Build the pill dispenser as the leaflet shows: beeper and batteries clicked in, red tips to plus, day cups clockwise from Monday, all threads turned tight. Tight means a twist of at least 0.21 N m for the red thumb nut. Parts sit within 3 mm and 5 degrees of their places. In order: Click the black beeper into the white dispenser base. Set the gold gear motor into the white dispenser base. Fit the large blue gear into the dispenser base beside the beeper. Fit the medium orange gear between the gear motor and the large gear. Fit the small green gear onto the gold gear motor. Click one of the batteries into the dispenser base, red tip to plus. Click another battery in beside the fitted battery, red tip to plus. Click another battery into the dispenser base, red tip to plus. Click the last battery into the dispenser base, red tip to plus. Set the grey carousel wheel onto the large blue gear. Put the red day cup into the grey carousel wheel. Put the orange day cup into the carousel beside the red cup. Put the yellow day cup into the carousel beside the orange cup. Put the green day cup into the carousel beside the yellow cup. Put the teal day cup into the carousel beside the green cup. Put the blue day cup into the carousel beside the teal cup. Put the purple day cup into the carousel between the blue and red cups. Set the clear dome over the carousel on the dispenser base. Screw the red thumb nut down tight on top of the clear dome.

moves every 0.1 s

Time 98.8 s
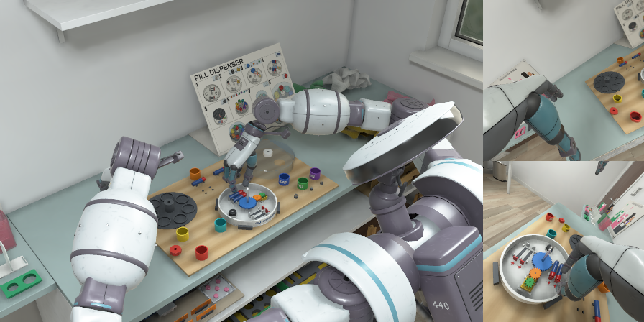C537 R500774593500600500422500438011t522536653i523582655m508554593e631727611 L435715494500600500565500424119t522514652i530370654m506370654e444708368

R490488514t500492500i499505500
R485490525t500490500i499508500e483494500
R478494536t500489500i499509500e476495499
R475498542t500489500i499510500e469495499
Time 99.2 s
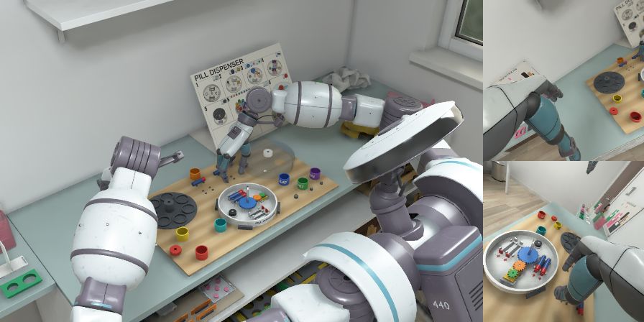C537 R494770604499600499422499438027t521525653i522591655m508554593e624725611 L435715494500600500565500424119t522514652i530370654m506370654e445708368

R474502543501500499500e466499497
R477503540e467500496
R481505532i500502500e471501496
R486508525e477502497
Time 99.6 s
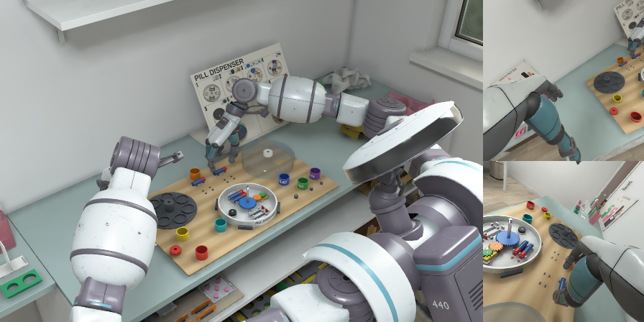C537 R485771619500600499422500437036t521519653i522597655m508554593e611725610 L435715494500600500565500424119t522514652i530370654m506370654e444708368

R491510515e485502498
R495509507501500500500
hold
hold
